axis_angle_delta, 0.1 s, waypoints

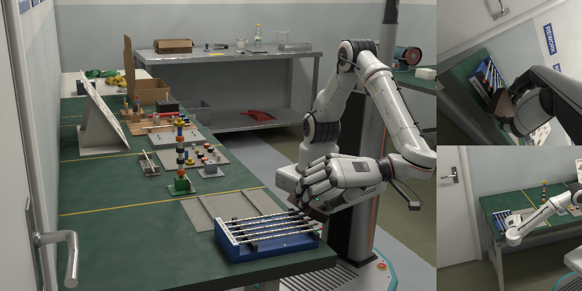R 480 355 63, 32 -60 -73, 85 -16 50, 44, tips 21 32 177, 30 98 178, 5 97 178, -18 90 173, -39 93 155. Base. Camera 1304 1077 600, -55 -77 -33, -81 58 0

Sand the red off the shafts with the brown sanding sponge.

position: 0.0 0.0 0.0; rotation: 0.69 0.72 0.06 0.1; gripper: 2.8; thumb: 0.1 0.7 0.0; index: 0.0 -0.3 0.0; middle: 0.0 -0.2 -0.1; ring: 0.0 0.1 0.0; little: 0.0 0.1 0.0
base: 0.0 0.0 0.0
